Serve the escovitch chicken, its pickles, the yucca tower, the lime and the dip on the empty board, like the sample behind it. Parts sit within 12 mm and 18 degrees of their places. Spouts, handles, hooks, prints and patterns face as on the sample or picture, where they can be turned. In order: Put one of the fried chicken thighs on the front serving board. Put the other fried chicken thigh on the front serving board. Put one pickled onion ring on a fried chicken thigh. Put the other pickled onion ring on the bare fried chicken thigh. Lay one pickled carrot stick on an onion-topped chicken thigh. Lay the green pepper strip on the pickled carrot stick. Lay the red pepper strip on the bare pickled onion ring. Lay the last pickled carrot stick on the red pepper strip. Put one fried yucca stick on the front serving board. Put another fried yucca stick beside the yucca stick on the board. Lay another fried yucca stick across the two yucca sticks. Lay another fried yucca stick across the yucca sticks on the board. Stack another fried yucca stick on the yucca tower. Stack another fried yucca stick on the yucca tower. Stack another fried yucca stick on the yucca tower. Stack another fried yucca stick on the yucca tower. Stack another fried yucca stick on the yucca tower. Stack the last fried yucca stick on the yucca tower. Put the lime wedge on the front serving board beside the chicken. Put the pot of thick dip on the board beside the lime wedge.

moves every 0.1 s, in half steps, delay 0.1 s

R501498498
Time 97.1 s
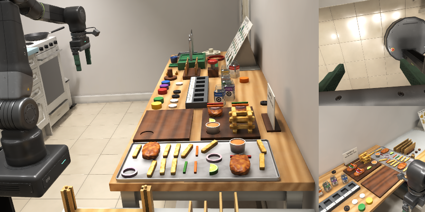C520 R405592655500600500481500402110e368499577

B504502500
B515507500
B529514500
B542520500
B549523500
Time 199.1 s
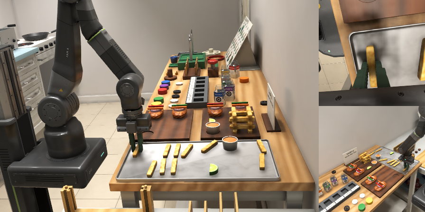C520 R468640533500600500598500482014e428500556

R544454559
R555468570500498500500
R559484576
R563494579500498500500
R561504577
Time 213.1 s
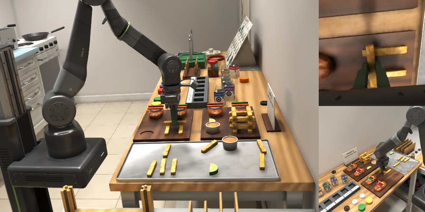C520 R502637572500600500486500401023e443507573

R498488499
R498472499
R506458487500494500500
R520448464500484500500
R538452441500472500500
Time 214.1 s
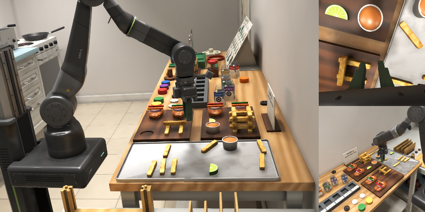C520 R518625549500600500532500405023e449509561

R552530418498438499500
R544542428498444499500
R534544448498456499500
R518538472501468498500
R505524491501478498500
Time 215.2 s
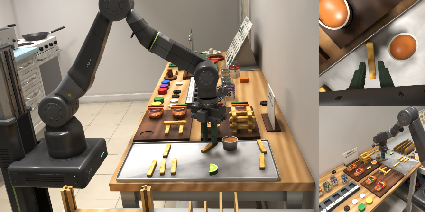C520 R530637530500600500577500436023e464519553

R497528501
R497526501
R498516499
hold
hold
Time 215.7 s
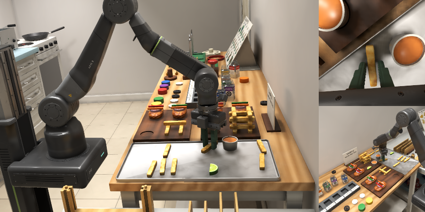C520 R530643530500600500577500436023e467521553

hold
R497498501500500500497
R497498501500500500496
hold
R500498500500500500497
hold
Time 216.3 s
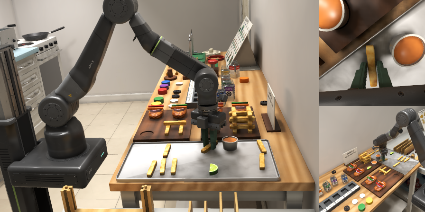C520 R530643530500600500577500436016e467521553

R498500499500500500497
hold
hold
R497490501
R497476501
R491460510500506500500
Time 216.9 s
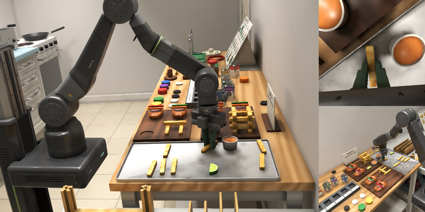C520 R530642530500600500577500436014e465520553

R477448520500514500500
R464450534500526500500
R455462542501538498500
R449474547500550500500
R448482550500558500500
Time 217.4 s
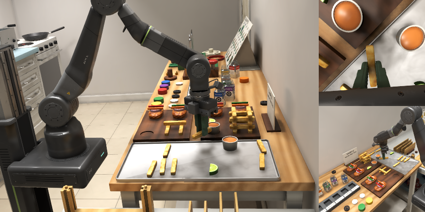C520 R522631537500600500560499420014e453511558

R447490552500562500500
R445496552502564501500
R446500550502560501500
R446506550500554500500
R449514547500544500500
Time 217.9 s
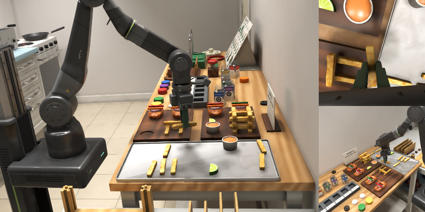C520 R508630551500600500508500400014e442506564

R455526540500532500500
R470528528502520501500
R486526512502510501500
R496518501
hold
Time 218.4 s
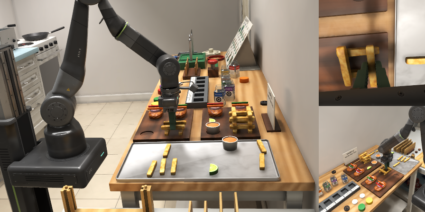C520 R500636559500600500486500401014e442506567

R498500499
hold
hold
R498500499500500500508
hold
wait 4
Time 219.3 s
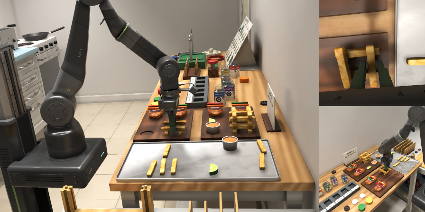C520 R500637559500600500486500401022e443506567

R500490500
R500472500
R513456492500504500500
R540448479501514498500
R570456466500526500500
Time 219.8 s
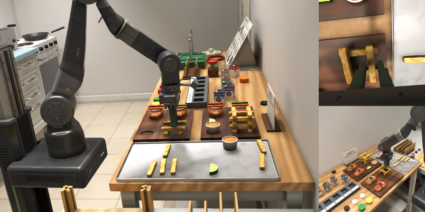C520 R504629557500600500482500402022e439505565

R588468455500538500500
R598482450500550500500
R601490449500558500500
R600496451498562499500
R600500451498562499500
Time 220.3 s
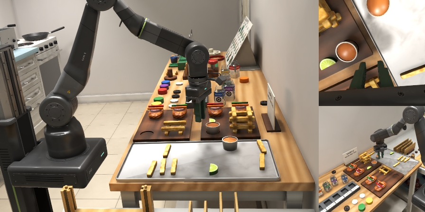C520 R530624544499600500439500421022e456513560

R600504451499562497500
R600508451501564498500
R598514450501564498500
R598520450499562497500
R593528454499558497500
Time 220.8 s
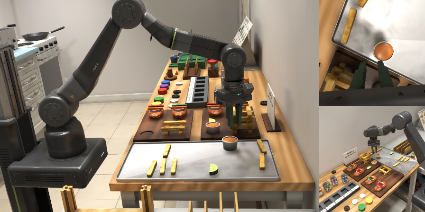C520 R558627531500600500405500468022e476530554

R585538458500554500500
R563544468500544500500
R535540482499532497500
R513524494499520497500
hold
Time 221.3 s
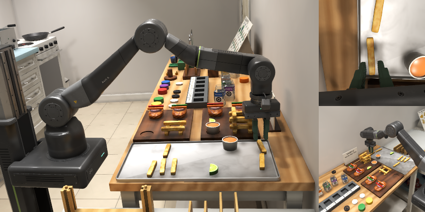C520 R572637523499600500400499504022e489547550

hold
hold
hold
R498508499
R497518501
R497526501
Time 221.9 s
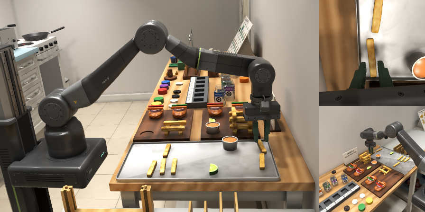C520 R572639523500600500400500504022e489548550

R497526501
R498518499
hold
hold
hold
R497498501500500500497
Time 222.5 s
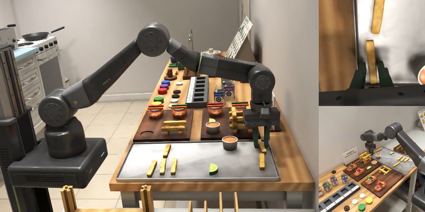C520 R572643523500600500400500504022e490549550

R497498501500500500496
hold
R498498499
R498498499500500500497
hold
R498498499501500498497
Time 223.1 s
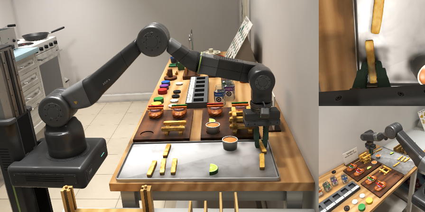C520 R572643524500600500400500504015e490549550

hold
hold
hold
R497488501
R497470501
R490444505500502500500
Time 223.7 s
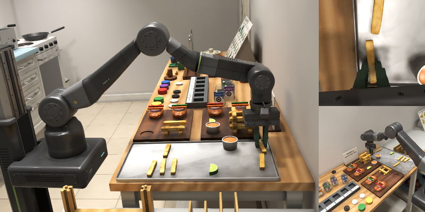C520 R572642523500600500400500504014e489548550

R479416514
R460406527500502500500
R439414539500502500500
R425434549499504502500
R416450557
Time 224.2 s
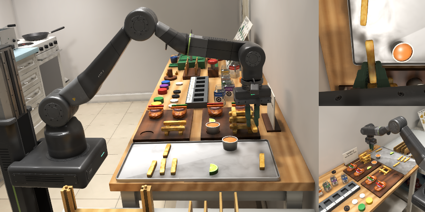C520 R562621530500600500400500506014e476529555

R409468561500504500500
R404480563
R404490563500502500500
R406500564501504503500
R406508562
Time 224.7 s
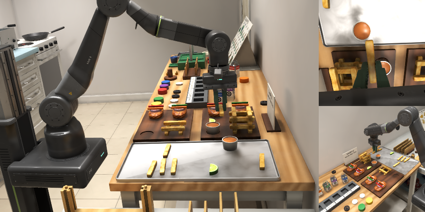C520 R538615547501600499400501509014e455512562

R406518562500504500500
R409528561
R412538558500502500500
R426548547502504501500
R447554533
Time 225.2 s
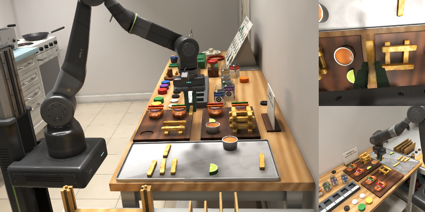C520 R514623563500600499401501512014e441506568

R469550519
R487538508
R496522501
hold
hold
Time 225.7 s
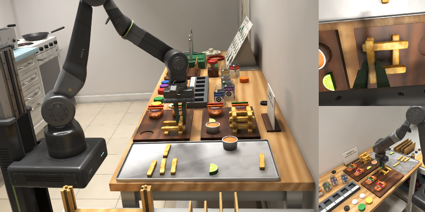C520 R508633567500600500401500513014e444507570

R498500499500500500509
hold
hold
hold
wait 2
R498494499
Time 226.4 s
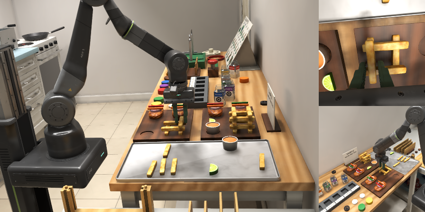C520 R508633567500600500401500513023e444507570

R498480499
R496464492
R486454466500502500500
R474454437
R465472413
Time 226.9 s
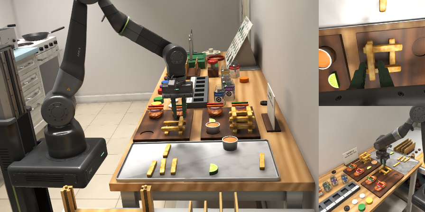C520 R506624560500600500401500514023e437504566

R461492401500502500500
R458512398
R461528401
R465546415497502501500
R472558432
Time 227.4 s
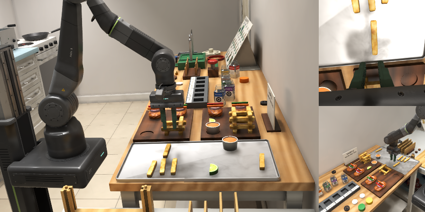C520 R496629534500600500401500516023e436503557

R482552458498502499500
R492538480
R497518495
hold
hold
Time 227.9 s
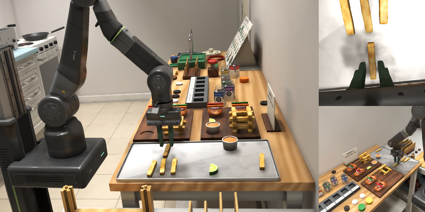C520 R494637528500600500401500517023e442506553

R497510503500504500500
R497522503500506500500
R499528502
R500526500500502500500
R497516501
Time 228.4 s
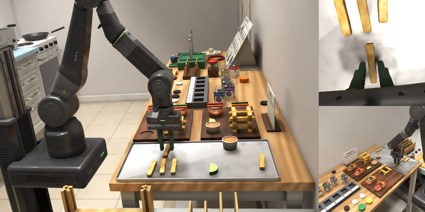C520 R494642529500600500402500520023e446508553

hold
hold
hold
R500498500500500500497
R500500500500500500496
R498500499
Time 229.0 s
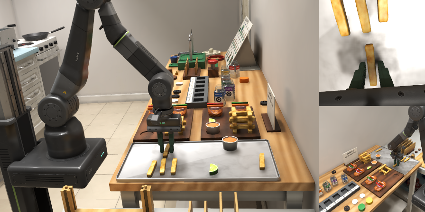C520 R494643529500600500402500520023e447508553

hold
R498498499500500500497
hold
R497498501500500500497
hold
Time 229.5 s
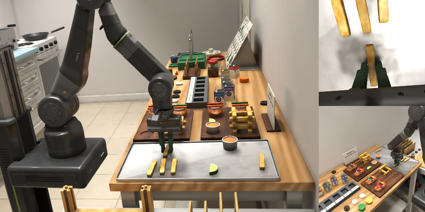C520 R494643529500600500402500520014e447508553

hold
R500500500
R500490500
R499472502
R498452518
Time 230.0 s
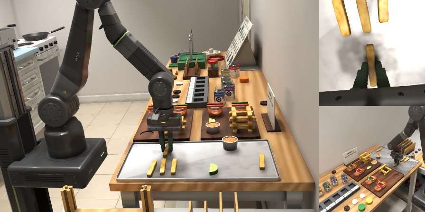C520 R494641529500600500402500520014e445507553

R500434546500498500500
R501434574500496500500
R501450595500496500500
R501472606500496500500
R501488608500494500500
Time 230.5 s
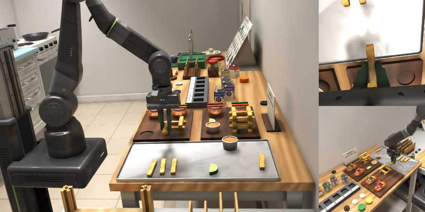C520 R494627549500600499401500517014e432502562

R502504597
R502522578502496501500
R500530551
R499528523
R498518506
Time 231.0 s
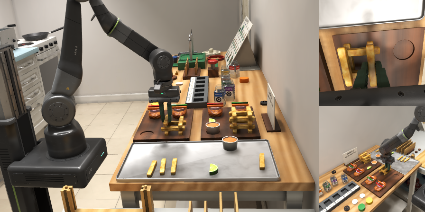C520 R495632567499600499401500514014e435503569

R498508499
hold
hold
R501500498501500498509
hold
R498500499500500500500
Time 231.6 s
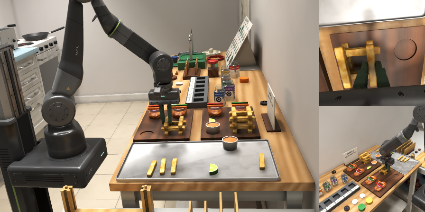C520 R495633567500600500401500514014e435503569

R498500499
hold
hold
R498490499
R498474499
R500460481
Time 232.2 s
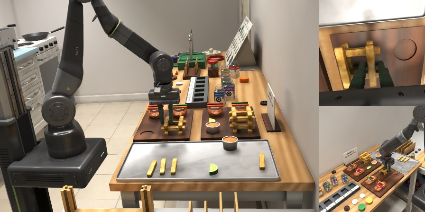C520 R495632567500600500401500514023e433503569

R502454448
R504462417
R504478398500498500500
R506490391
R505498388
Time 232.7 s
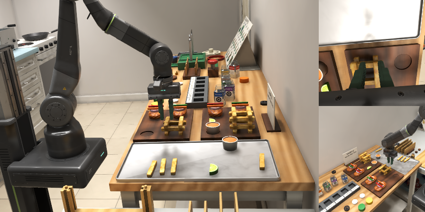C520 R496623548500600500401500513023e430501561

R505504388
R505512388
R506518391
R506526392
R506534399498498499500
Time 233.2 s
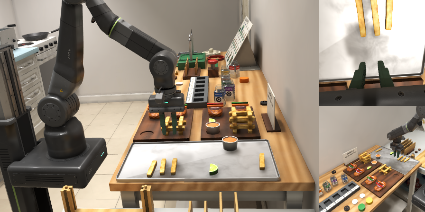C520 R497625519500600501401500513023e438505549

R504546409
R503548434
R501542465
R499526489
hold
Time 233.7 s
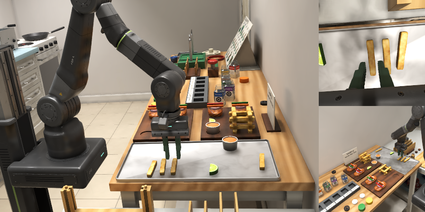C520 R499637501500600500401500512023e448511539

R497500501
hold
hold
R499510502
R499520502
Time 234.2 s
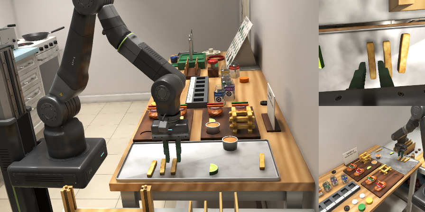C520 R499638501500600500401500512023e449511539

R499526502
R497526501
R497516501
hold
hold
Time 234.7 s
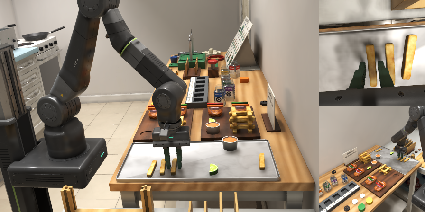C520 R499643501500600500401500512023e452513538

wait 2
R498500499500500500497
hold
R497498501
R499498502500500500497
hold
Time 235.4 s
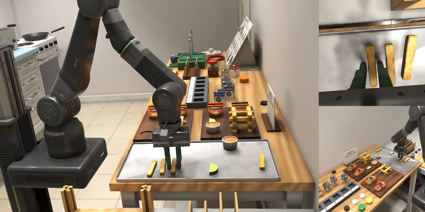C520 R499643501500600500401500512017e452514538

R497498501500500500497
R497498501
hold
R497490501500500500497
R497472501
